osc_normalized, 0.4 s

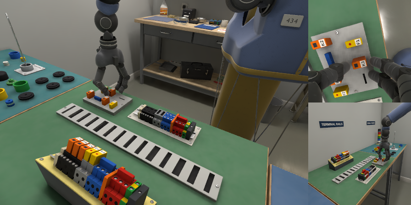R 402 -716 49, 1 0 -100, -80 60 0, 38, tips 0 -31 176, 15 30 178, -15 29 178. Camera 983 -429 418, -81 -15 -56, -21 98 5

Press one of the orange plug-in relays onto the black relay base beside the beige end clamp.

[0.000, 0.002, -0.005, 0.000, 0.000, 0.000, 0.50, 0.000, 0.000, 0.000, 0.000, 0.000, 0.000, 0.000, 0.000, 0.000]
